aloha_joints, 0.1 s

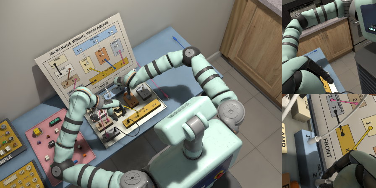R joints 98 35 -93 88 72 -66 74, 589 -17 57, 13 -23 -97, 87 50 0, 1, tips 11 29 104, 15 47 106, 5 38 54. L joints 69 54 -29 109 160 -113 29, 364 118 241, -42 0 -91, 0 100 0, 12, tips 13 -22 105, 12 -56 106, 6 -37 62. Torso joints 233. Base. Camera -99 257 1289, 42 -23 -88, -58 -81 -6
[1.202, 0.951, -0.510, 1.900, 2.790, -1.970, 0.507, 0.15, 0.013, -0.022, 0.105, 0.012, -0.056, 0.106, 0.006, -0.037, 0.062, 1.715, 0.613, -1.631, 1.538, 1.262, -1.158, 1.294, 0.01, 0.011, 0.029, 0.104, 0.015, 0.047, 0.106, 0.005, 0.038, 0.054, 0.233, 0.000, 0.000, 0.000]

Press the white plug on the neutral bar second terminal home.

[1.203, 0.949, -0.511, 1.897, 2.790, -1.972, 0.506, 0.15, 0.013, -0.022, 0.105, 0.012, -0.056, 0.106, 0.006, -0.037, 0.062, 1.706, 0.610, -1.634, 1.533, 1.253, -1.152, 1.293, 0.00, 0.015, 0.051, 0.096, 0.017, 0.026, 0.096, 0.005, 0.037, 0.053, 0.233, 0.000, 0.000, 0.000]
